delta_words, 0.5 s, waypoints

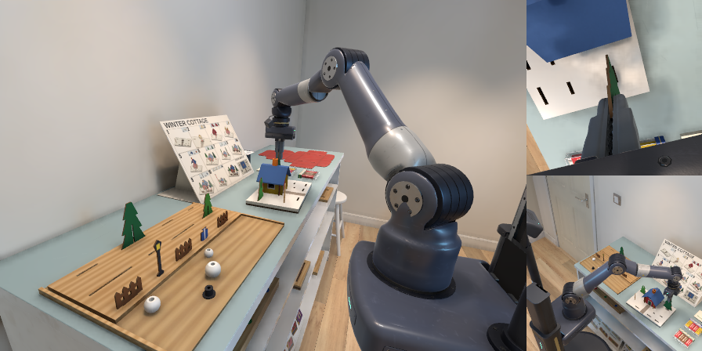R 72 231 1003, 0 100 0, -95 0 32, 3. Base. Camera 356, 1 30 95, 100 -3 0

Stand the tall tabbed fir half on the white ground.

R right 2 down 8 close 2 B500500500
